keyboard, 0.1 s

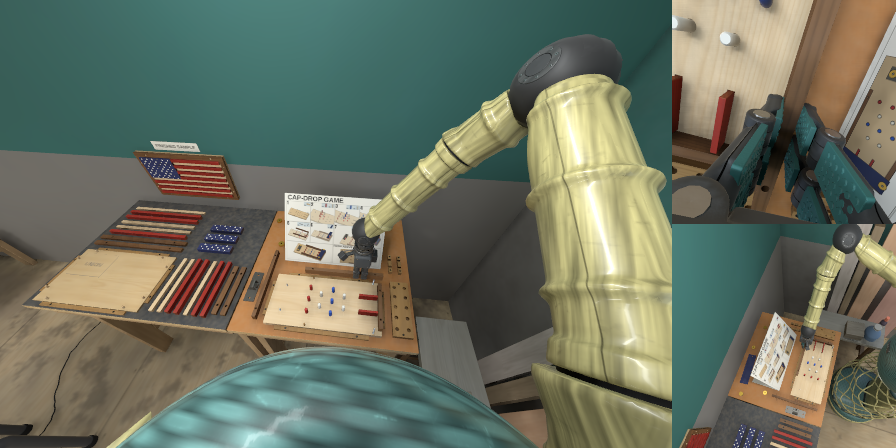R 91 739 458, 0 100 0, 11 0 99, 13. Base. Camera 1685, 0 72 69, 100 0 0

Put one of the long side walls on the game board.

> x13
